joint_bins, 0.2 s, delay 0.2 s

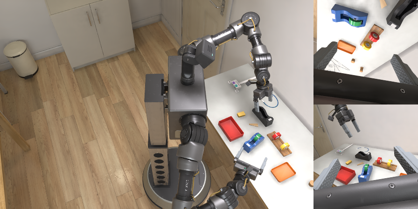R joints -30 59 16 137 -23 16 -129, 377 -260 1107, 53 84 -7, 85 -52 10, 110. L joints 108 25 -110 117 -53 -4 -48, 507 79 1070, 21 -32 -92, 76 64 -5, 110. Torso joints 816. Base. Camera -26 -902 2415, -5 59 -80, 100 2 -5

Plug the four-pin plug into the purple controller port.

128 128 127 128 128 128 127 255 111 138 137 119 122 117 185 255 129 128 128 128
